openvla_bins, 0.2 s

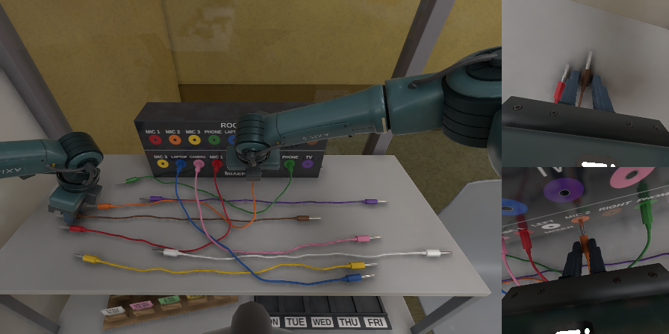R 6 16 616, 1 34 94, 100 -1 -1, 13. L -421 110 576, -48 66 58, 0 -66 75, 22. Base. Head 0 41. Camera 1281, 0 -75 -66

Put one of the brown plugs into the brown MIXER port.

128 127 130 128 128 128 0 128 131 130 128 128 128 52 128 128 128 128 128
